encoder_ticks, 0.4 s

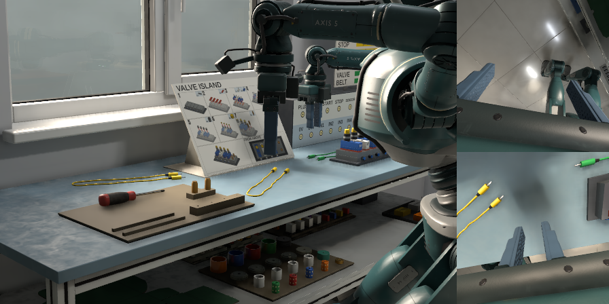R joints 81 116 -76 119 -84 94 42, 231 -518 148, -1 0 -100, -63 -78 1, 27. L joints -5 115 20 115 118 -92 31, 347 370 259, 0 0 -100, 0 -100 0, 110. Torso joints 308. Base. Camera 330 1498 475, 8 -98 -21, -100 -8 1
2970,3371,1183,3403,1096,3113,2531,27,1991,3356,2276,3352,3396,1003,2397,110,308,0,0,2048

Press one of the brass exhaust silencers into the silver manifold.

2953,3155,1233,3443,1089,3143,2786,27,1991,3356,2276,3351,3396,1003,2396,110,308,0,0,2048
